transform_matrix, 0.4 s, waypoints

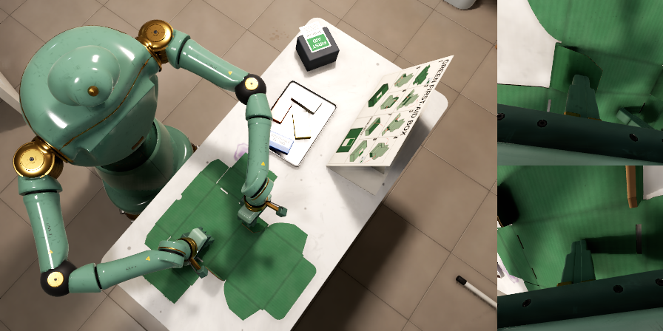R 580 -105 756, 15 49 -86, 0 -87 -50, 0. L 656 25 787, 14 -28 -95, -1 -96 28, 0. Base. Camera 794 -153 2093, -19 23 -95, 78 62 -1
right matrix: 0.989 0.002 0.145 0.580 -0.071 -0.868 0.492 -0.105 0.127 -0.497 -0.858 0.756; gripper: 0.000
left matrix: 0.991 -0.005 0.137 0.656 0.033 -0.960 -0.277 0.025 0.133 0.279 -0.951 0.787; gripper: 0.000
base: 0.000 0.000 0.000

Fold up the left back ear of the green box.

right matrix: 0.990 -0.001 0.142 0.581 -0.070 -0.872 0.485 -0.104 0.123 -0.490 -0.863 0.747
left matrix: 0.991 -0.005 0.136 0.656 0.033 -0.960 -0.277 0.014 0.132 0.279 -0.951 0.759
